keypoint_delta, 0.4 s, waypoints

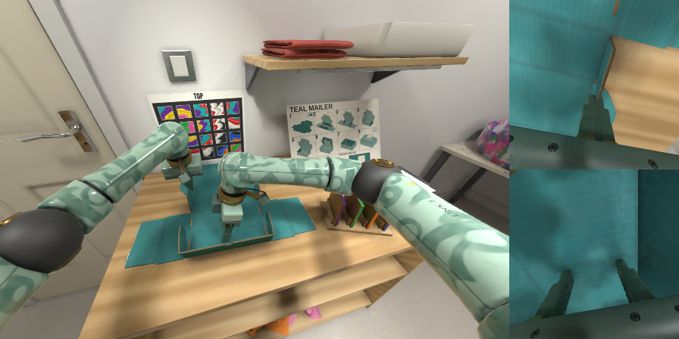R -88 428 302, -23 97 -5, 22 0 -98, 60. L -224 396 444, -4 98 18, -98 0 -22, 0. Base. Head -15 36. Camera 445, 0 59 81, 100 0 0

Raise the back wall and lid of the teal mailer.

R499506500500501504502501495 L505485475500500500500500500 B500500500
